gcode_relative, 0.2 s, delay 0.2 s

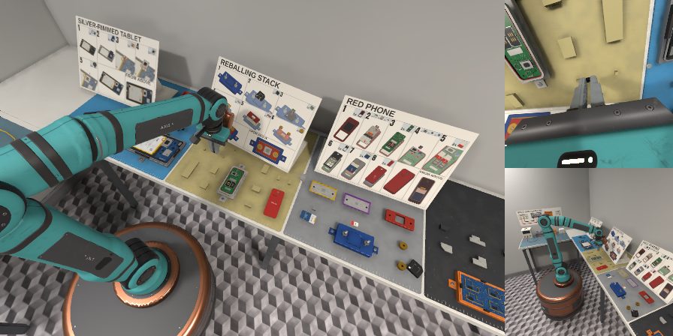R 524 -8 49, 0 1 -100, -21 98 1, 8. Camera 108 -433 780, 49 29 -82, 58 -81 6

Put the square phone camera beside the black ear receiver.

G91 G1 X-1.0 Y-31.1 Z-2.6 A0.0 B0.0 C0.0 S7.2
